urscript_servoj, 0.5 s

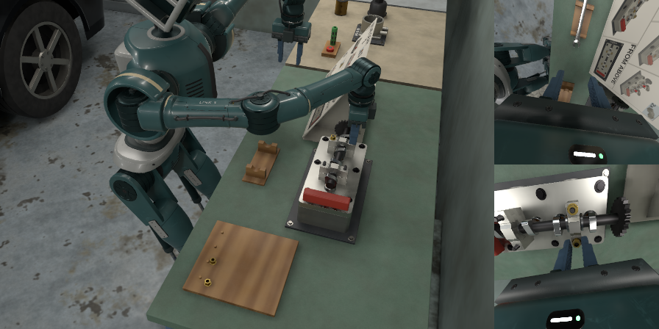R joints 95 -5 -87 45 -89 95 -136, 562 36 993, 0 0 -100, -12 99 0, 19. L joints 141 65 -116 128 -61 95 -30, 314 254 1082, -1 0 -100, 100 0 -1, 47. Torso joints 374. Base. Camera 616 -1061 1823, -24 71 -66, 95 32 0
servoj([1.6513, -0.0893, -1.5218, 0.7860, -1.5454, 1.6571, -2.3811]) # right
rq_move(210) # right
servoj([2.4540, 1.1394, -2.0187, 2.2418, -1.0663, 1.6500, -0.5258]) # left
rq_move(147) # left
set_torso([0.374])
set_base([0.000, 0.000, 0.0000])

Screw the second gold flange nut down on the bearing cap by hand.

servoj([1.6514, -0.0886, -1.5220, 0.7864, -1.5450, 1.6565, -2.4170]) # right
rq_move(254) # right
